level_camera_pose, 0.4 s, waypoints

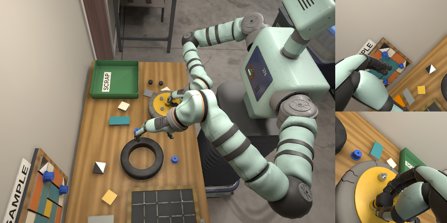R 120 888 647, 0 100 -1, -97 0 25, 25, tips 12 20 105, 20 57 106, 6 57 106. L 14 588 304, 0 100 0, 100 0 7, 81, tips 13 10 103, 20 -89 104, 5 -89 105. Base. Camera 1898, 7 83 56, 100 -9 0
R530722412500600499403500525025t500500500i500500500m500500500 L504647326500600500600500507081t500500500i500500500m500500500 B500500500

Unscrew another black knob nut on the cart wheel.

R530722412500600501409501460007t501516496i499494498m499492497
